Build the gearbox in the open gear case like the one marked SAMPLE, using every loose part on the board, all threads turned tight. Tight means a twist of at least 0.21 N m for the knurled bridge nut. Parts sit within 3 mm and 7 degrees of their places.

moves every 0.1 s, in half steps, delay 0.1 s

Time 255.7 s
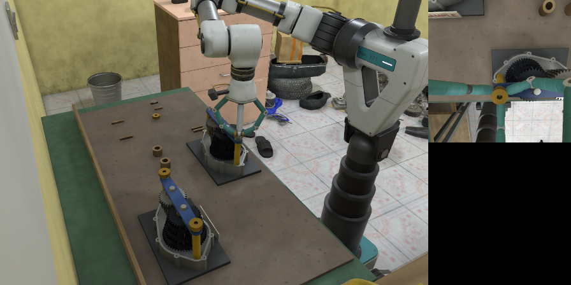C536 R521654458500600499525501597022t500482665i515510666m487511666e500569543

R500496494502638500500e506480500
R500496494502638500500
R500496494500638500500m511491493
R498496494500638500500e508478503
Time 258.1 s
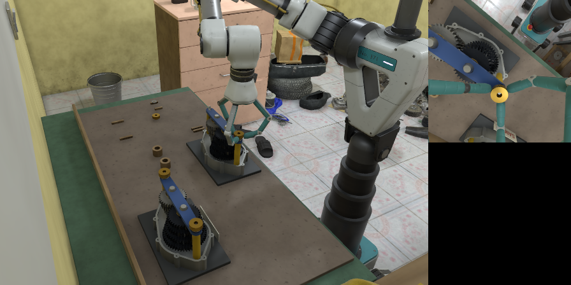C536 R521654457500600500571500430027t500478666i518510667m486510665e504560541

R502498498500366502500t500501500
R504498498500364500500i500499499
R504498500500362500500e493522510
R502498500500362500500t500501500i499498499
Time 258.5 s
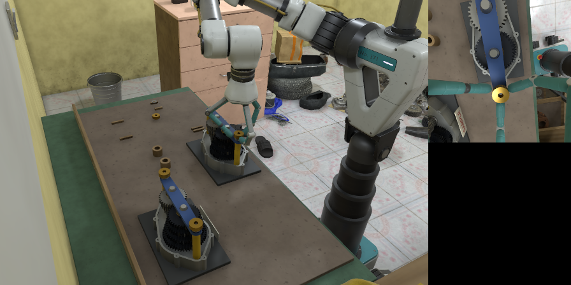C536 R521654457500600500600500501028t500479666i519511667m486510666e502564541

R502498500500362500500i499498499
R504498498500362500500
R502498498500364500500m501500500e493522510
R502498498500364500500m502500500
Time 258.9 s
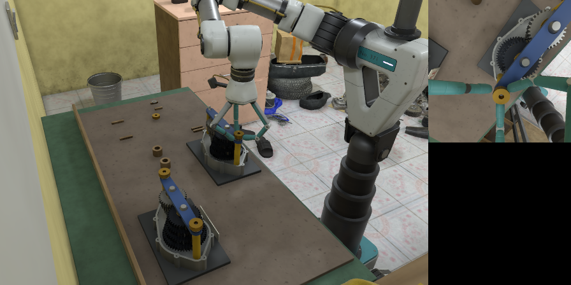C536 R521654457500600500569500573028t500479666i519510667m484510666e501567542

R502498500500364500500i498499500
R502498500500362500500m503500499e495520510
R502498500500362500500
R502498500498362500500m504500498
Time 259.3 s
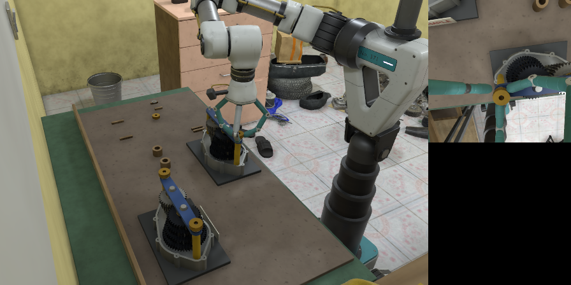C536 R521654457500600500496500600028t500479666i518509667m483510667e500570542

R500498500498362500500m505500498
R500498500500362500500m506500498e495522510
R500498498500362500500
R500498496500362500500i500501500m507500498e498512504
